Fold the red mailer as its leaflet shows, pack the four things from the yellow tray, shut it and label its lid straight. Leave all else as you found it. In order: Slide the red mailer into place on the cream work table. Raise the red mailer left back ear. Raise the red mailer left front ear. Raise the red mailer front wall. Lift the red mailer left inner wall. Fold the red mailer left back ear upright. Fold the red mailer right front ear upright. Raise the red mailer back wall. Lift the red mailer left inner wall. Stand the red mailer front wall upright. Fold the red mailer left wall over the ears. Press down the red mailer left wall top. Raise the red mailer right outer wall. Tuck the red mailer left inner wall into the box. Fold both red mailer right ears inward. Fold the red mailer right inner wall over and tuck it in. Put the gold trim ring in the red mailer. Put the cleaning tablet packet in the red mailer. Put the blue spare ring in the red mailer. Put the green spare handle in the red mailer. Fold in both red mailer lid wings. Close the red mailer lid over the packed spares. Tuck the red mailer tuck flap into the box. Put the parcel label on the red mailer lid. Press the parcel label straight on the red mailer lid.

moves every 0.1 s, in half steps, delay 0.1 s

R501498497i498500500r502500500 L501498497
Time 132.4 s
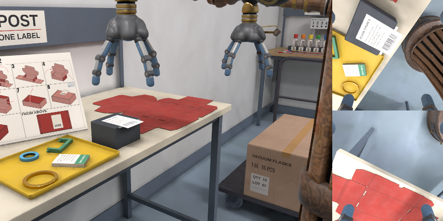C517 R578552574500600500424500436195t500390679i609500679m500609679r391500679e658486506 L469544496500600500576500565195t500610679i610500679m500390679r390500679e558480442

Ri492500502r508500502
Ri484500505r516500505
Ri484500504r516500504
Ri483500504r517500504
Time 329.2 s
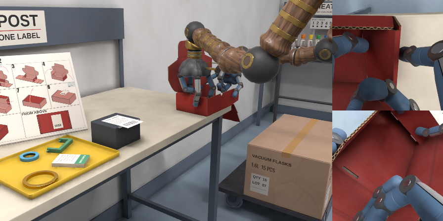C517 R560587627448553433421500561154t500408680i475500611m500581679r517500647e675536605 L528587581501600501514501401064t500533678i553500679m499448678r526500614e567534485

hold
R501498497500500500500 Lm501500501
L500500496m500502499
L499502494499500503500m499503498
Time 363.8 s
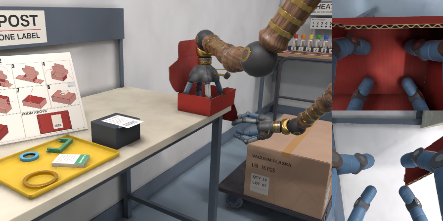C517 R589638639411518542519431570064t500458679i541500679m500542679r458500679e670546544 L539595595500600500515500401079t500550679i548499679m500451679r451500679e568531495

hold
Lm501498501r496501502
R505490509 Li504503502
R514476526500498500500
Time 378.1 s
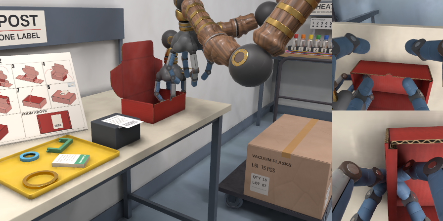C517 R504596606501600500401501483009t500490673i519505670m506519669r491501673e606500601 L522557552510598515518513402080t500550679i550500679m500450679r450500679e553529455

Rt500514490i488496493m494488493r525499481
R505502502
hold
Rm493488493
hold
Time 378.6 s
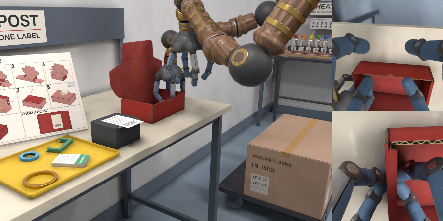C517 R504597606500600500401500483009t500490673i519505670m506519669r491500673e605499601 L522556553510598515518513402080t500550679i550500679m500450679r450500679e553529455

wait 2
L504498503
hold
L503500501
hold
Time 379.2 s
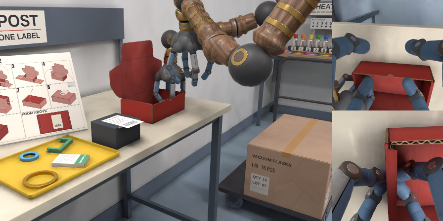C517 R504597606500600500401500483009t500490673i519505670m506519669r491500673e605500601 L522556553510598515518513402080t500550679i550500679m500450679r450500679e553529455

R504498500
hold
hold
hold
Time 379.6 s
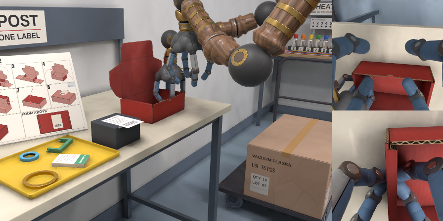C517 R504596605500600500401500483009t500490673i519505670m506519669r491500673e605500601 L522557553510598515518513402080t500550679i550500679m500450679r450500679e553529455

Rt500513491i489497494m496489493r523500483
Rt500506496i495498497m497495497r511500493
R505500504t500499500i500499500m499500500r500499500
Rt500498500i501500500m500501500r498501500
R505502502t500498500i502500500m500502500r497501500
Rt500498499i502500500m499502500
Rt500496500i504499501m499504501r496501500
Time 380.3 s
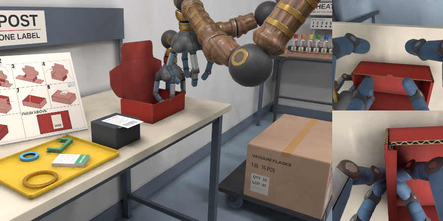C517 R504597606500600500401500483013t500488674i520506670m507521669r488501674e605500601 L522557553510598515518513402080t500550679i550500679m500450679r450500679e553529455

Rt500482503i518497506m496518506r479500503
Rt500476504i525496507m495531508r473499504
Rt500480504i522496506m495525507r478499504
Rt500488502i518497505m496519505
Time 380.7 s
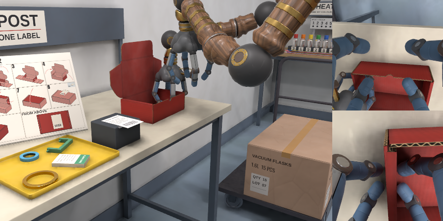C517 R504597606500600500401500483044t500472676i533503674m503535674r472501676e605500601 L522557553510598515518513402080t500550679i550500679m500450679r450500679e553529455

Rt500495501i515497504m497514504r495499501
Ri514498504m498513504
Ri513498504m498512504r498500501
Ri512498504m498511504
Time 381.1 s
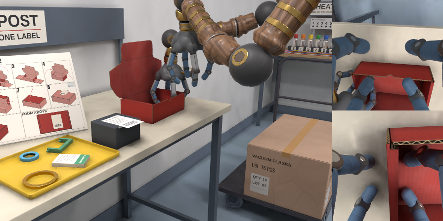C517 R504596606500600500401500483069t500460678i547500677m500549677r460500678e605500601 L522557553510598515518513402080t500550679i550500679m500450679r450500679e553529455

Ri511499503
Ri510499503m499509503
hold
Ri507500502m499507502
Ri506500502m500505502
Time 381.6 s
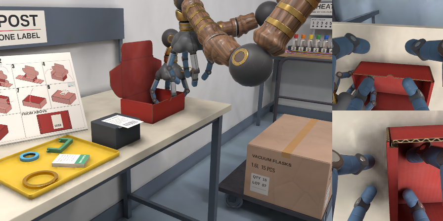C517 R503595606499600499401499483074t500460678i553499680m499554680r459500679e606500602 L522557553510598515518513402080t500550679i550500679m500450679r450500679e553529455

Ri504500502
Ri503501501m500503501
Ri502501501m500502501
Ri501501501m500501501
Ri500501501m500500501
hold
Ri499502500m501499500
Ri498502500m501498500
hold
Ri497503500m502497500
Rm502496500
Ri496503500
Ri495503499m503495499
Rm503494499
Ri496502499 L503498501
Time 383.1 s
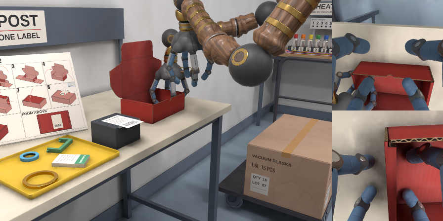C517 R503595606499600499401499483073t500460678i551500679m499553679r459500679e606500602 L522557553510598515518513402080t500550679i550500679m500450679r450500679e553529455

Ri496502500
Rm502496500
hold
Ri497501500
hold
Ri497500500m501498500
Rm500499500
hold
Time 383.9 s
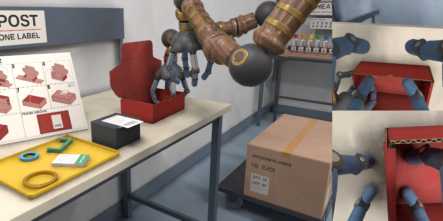C517 R503596606499600499401499483069t500460678i550501679m501549678r459500679e605500602 L522557553510598515518513402080t500550679i550500679m500450679r450500679e553529455

hold
Rm500500501
Ri497499501m500501501
Rm499501501
hold
Rm499502501
hold
Ri498498500
Rm499503501
R506508503
hold
R506506503i499498500m499504501
R506504503i499497500m498504501
R508500502m498505501
R508498502
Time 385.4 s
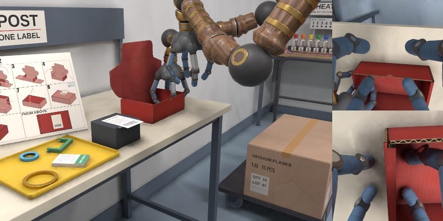C517 R503595606500600499401500483070t500460678i549500679m501550679r459500679e605499601 L522557553510598515518513402080t500550679i550500679m500450679r450500679e553529455

R505494502
Ri501501500
Ri500502500m500499500
Ri498502500m501496500
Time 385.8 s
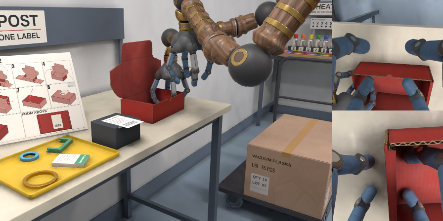C517 R504595606500600500401500483074t500460678i549499679m499553680r459500679e606500602 L522557553510598515518513402080t500550679i550500679m500450679r450500679e553529455

Ri497501500m501494499
Ri496500500m501494499
Ri495500500m500494500
Ri495500500m500495500
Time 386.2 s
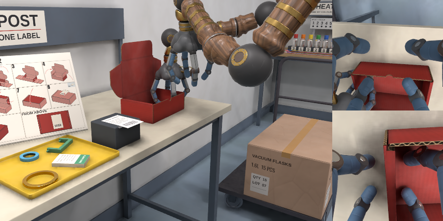C517 R504595606500600500401500483068t500460678i546500679m500547679r459500679e606500602 L522557553510598515518513402080t500550679i550500679m500450679r450500679e553529455

R507498501i496500500m500495500
Rm500496500
hold
hold
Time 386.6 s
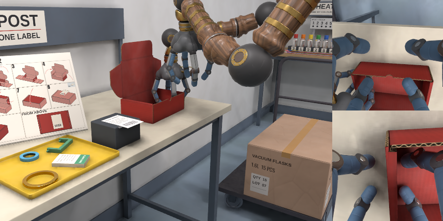C517 R504595606500600500401500484063t500460678i541500679m500542679r459500679e606500602 L522557553510598515518513402080t500550679i550500679m500450679r450500679e553529455

R504480500t500495501i504500500m500504500r496500500 L493496465498502501500t500503500i503500500m500496500r497500500e479484461
R504460500t500489501i510500500m500510500r490500500 L481494428t500509500i509500500m500491500r491500500e463466420
R504436498t500485500i515500500m500515500r485500500 L476492410496500502500t500514500i514500500m500486500r486500500e456452399
R505420497t500483500i518500500m500517500r482500500 L479494411496502502500t500517500i517500500m500483500r483500500e454440395
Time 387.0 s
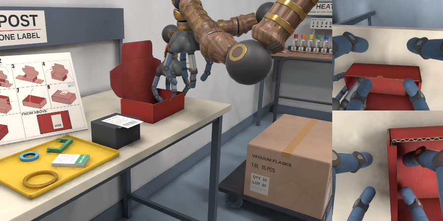C517 R504589606500600500401500483076t500452679i547500679m500547679r453500679e607500604 L519556543509599514517512402092t500556679i555500679m500445679r445500679e550526446

R511410494t500483500i518500500m500518500r482500500 L479494411496502502500t500517500i518500500m500482500r482500500e453428393
R522408490t500483500i518500500m500518500r482500500 L480494413496502502500t500517500i519500500m500481500r481500500e453418393
R540412485t500483500i519500500m500519500r482500500 L480494413496502500500t500517500i519500500m500481500r481500500e460412401
R559422484496500500500t500482500i519500500m500519500r481500500 L480492413496502500500t500515500i516500499m500484500r485500499e485436417
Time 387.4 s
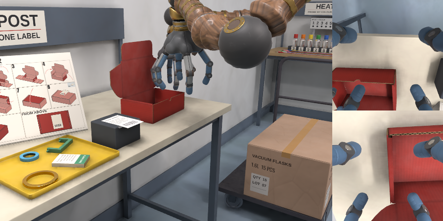C517 R507570604499600501401500484119t500430679i568500679m500569679r431500679e611500611 L514556524506599511516510402135t500578679i577500680m500423679r423500680e541512422

R577438495492500502500t500483500i518500500m500518500r482500500 L478492414e508464432
R589450509491500505500 L480494413496502502500
R594458517489500506500 L481494415495502503500r498500500
R594462522489500504500 L479494416495500503500
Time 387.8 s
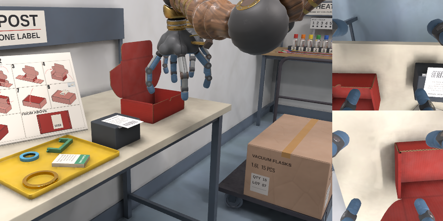C517 R523557604495600496401495484157t500411679i588500679m500588679r412500679e626507619 L508554505505599509514508401160t500590679i590500679m500410679r411500679e542503405

R597472523489500504500 L477494415496500502500
R599482523489500504500e585540511 L477494415496502502500
R601488523489500504500e588540502 L478494414495502503500
R602492524489500504500e587542492 L481494415
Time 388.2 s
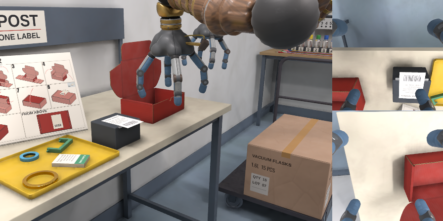C517 R544551608490599489402488485159t500411679i589500679m500589679r411500679e646518622 L503554486504600507513506401160t500590679i590500679m500410679r410500679e549499392

R602494524487500505500e585542481 L479494416495500503500
R602494524487500505500e583540473 L479494416495502503500
R602494524489500504500e578538467 L479494416495502503500
R601494523489500504500e576532468 L479494416495500503500
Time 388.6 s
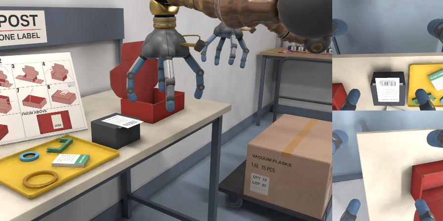C517 R565550613484597480403481486159t500411679i589500679m500589679r411500679e666528617 L498553467502600504512503401160t500590679i590500679m500410679r410500679e557493382

R594494522489500504500e576520481 L480494422
R588496520490500503500e575510491 L483494427496502502500
R563498516492500502500e555504500 L488496449
R530498509 L497498479
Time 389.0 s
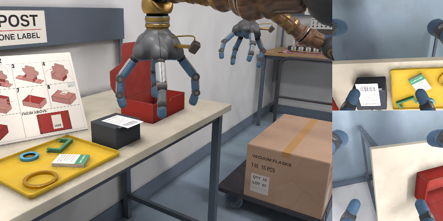C517 R584548617479594474404476488159t500411679i589500679m500589679r411500679e684534610 L493552450501600501511501401160t500590679i590500679m500410679r410500679e563489374

L501500497
hold
hold
hold
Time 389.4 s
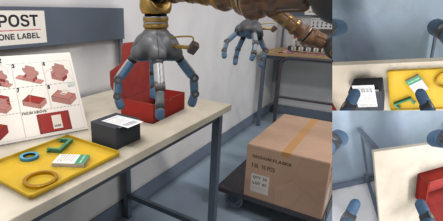C517 R585548617480594472404476488159t500411679i589500679m500589679r411500679e687534611 L492552449501600501511501401160t500590679i590500679m500410679r410500679e564488373

hold
R504500500 L506494499
hold
hold
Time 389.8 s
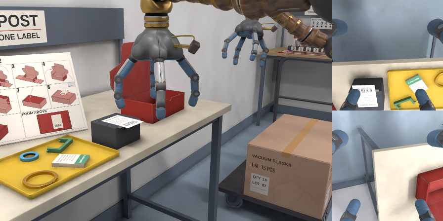C517 R586548617480594472404476488159t500411679i589500679m500589679r411500679e687534611 L493552449500600501511501401160t500590679i590500679m500410679r410500679e564488373

hold
B503503501
B512511503
B523521505
B532530507
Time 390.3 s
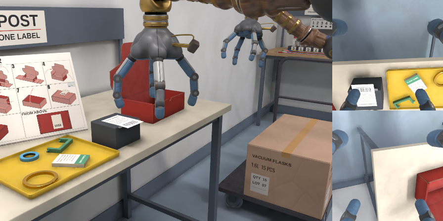C517 R584548617480594472404476488159t500411679i589500679m500589679r411500679e683534611 L491551448500600501511501401160t500590679i590500679m500410679r410500679e562488372

B538536509
B542539510
B541539510
B537535509
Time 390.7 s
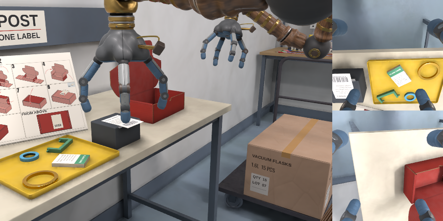C517 R558549612481594471404476485159t500411679i589500679m500589679r411500679e659534608 L470552441500600501514501401160t500590679i590500679m500410679r410500679e543488367

B529528507
B520518505
B509508503
hold
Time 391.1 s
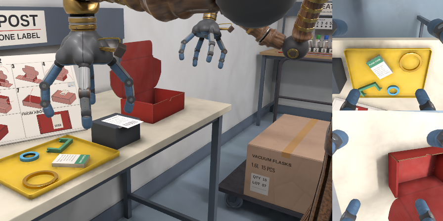C517 R536548606482594471404477483159t500411679i589500679m500589679r411500679e639534605 L452552434501600501516501401160t500590679i590500679m500410679r410500679e529488361

hold
L503498501
hold
hold
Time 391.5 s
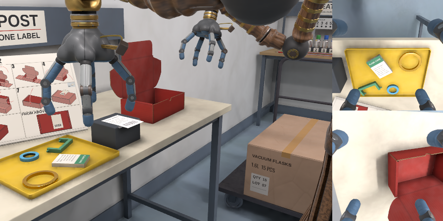C517 R538548607481594471404476483159t500411679i589500679m500589679r411500679e638534606 L454551434500600501516501401160t500590679i590500679m500410679r410500679e529488361

hold
hold
hold
hold
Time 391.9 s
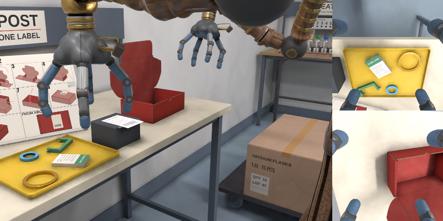C517 R536548606482594471404476483159t500411679i589500679m500589679r411500679e637534606 L452552434501600501516501401160t500590679i590500679m500410679r410500679e528488361

L472522499t500497500i498500501m500501500r501500500
L438548499500502500500t500492500i492500501m500506500r507500500
L425558500t500488500i488500500m500511500r511500500
L427554499498502501500i489500500m500511500r512500500
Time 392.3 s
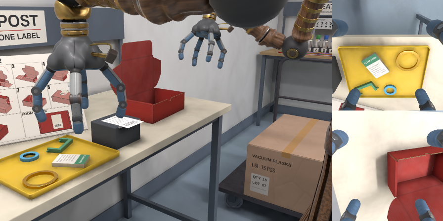C517 R537548606482594471404476483159t500411679i589500679m500589679r411500679e638534606 L446557434501600501516501401155t500587679i588500679m500412679r412500679e524489364

L428552498497502504500t500494500i489500500m500511500r512500500
L431552499t500497500i488500500m500511500r512500500
L431554499499502503500t500496500i489500500m500512500r512500500
L435550497t500494500i488500500m500512500r512500500
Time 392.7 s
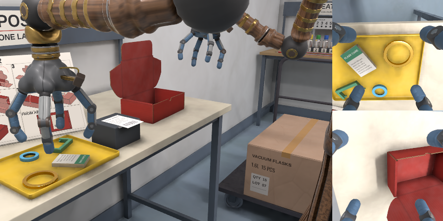C517 R536548607482594471404476483159t500411679i589500679m500589679r411500679e638534606 L430569433501600500514500401132t500577679i573500679m500426679r427500679e514491372

L458530498500502504500t500492500i489500500m500512500r511500500
Lt500489500i495500500m500505500r505500500
Lt500488500i496500500m500505500r504500500
Lt500497499i493500499m500506499r506500499
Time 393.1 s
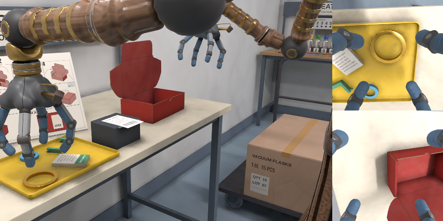C517 R536548607482594471404476483159t500411679i589500679m500589679r411500679e638534606 L420577433501600501513500401109t500568679i561500679m500439679r439500679e508492378

Lt500490497i480500495m500520495r520500495
Lt500497499i497500499m500503499r503500499
L499500503t500498501i506500501m500495501r495500501
L499500503e489492504
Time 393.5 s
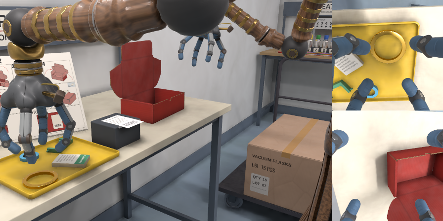C517 R537548606482594471404476483159t500411679i589500679m500589679r411500679e638534606 L421576433500600500513500401086t500557677i548500676m500451676r452500676e509492378

Li506500501e490492503
L502496499
hold
hold
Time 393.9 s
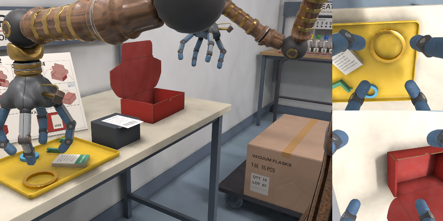C517 R536548607482594471404476483159t500411679i589500679m500589679r411500679e638534605 L420577433500600500513500401098t500559679i559500679m500441679r442500679e508491378

L500528500500492500500t500502500i502500500m500498500r497500500
L500558500500486500500
L501564502498488501500
L501552502498492501500
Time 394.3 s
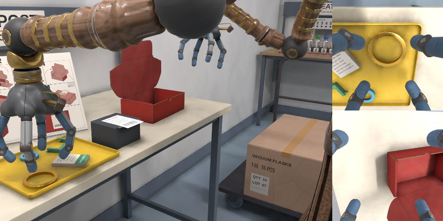C517 R537548606482594471404476483159t500411679i589500679m500589679r411500679e638534605 L420583433500600501518501402100t500560679i560500679m500440679r440500679e508495380

L503542501
L505532502
L504516500
hold
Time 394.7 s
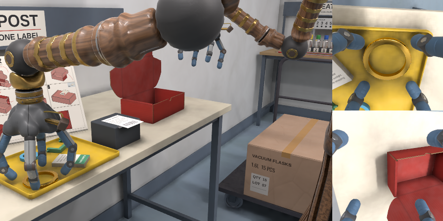C517 R536548607482594471404476483159t500411679i589500679m500589679r411500679e638534605 L419593433500600500522500402101t500561679i560500679m500440679r439500679e509499384

hold
L503498501
Lt500497500i497500500m500503500r502500500
Lt500494500i495500500m500505500r505500500
hold
Lt500494500i495500500m500505500r505500500
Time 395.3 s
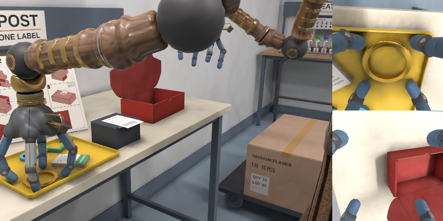C517 R536548606482594471404476483159t500411679i589500679m500589679r411500679e638534605 L420594433500600500522500402097t500558679i558500679m500442679r441500679e509499384

Lt500494500i495500500m500505500r505500500
Lt500494500i495500500m500505500r505500500
Lt500494500i495500500m500505500r504500500
Lt500494500i495500500m500505500r504500500
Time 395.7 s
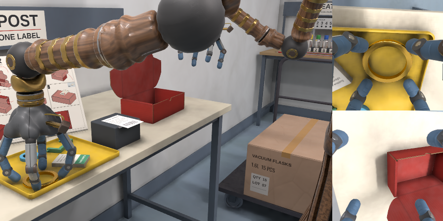C517 R536548606482594471404476483159t500411679i589500679m500589679r411500679e638534605 L420594433500600500522500402083t500550679i552500679m500448679r447500679e509499384

Lt500494500i495500500m500505500r504500500
Lt500494499i495500500m500505500r504500500
Lt500500499i499500500m500499500r504500500
Li501500500r504500500
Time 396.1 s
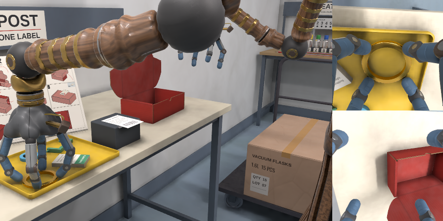C517 R536548607482594471404476483159t500411679i589500679m500589679r411500679e638534605 L420594433500600500522500402073t500544679i547500679m500452679r452500679e509499384

Lr504500500
Lr504500500
Lt500499500i497500499m500503499r502500499
Lt500495499i491500498m500509498r506500498
hold
Lt500496499i492500498
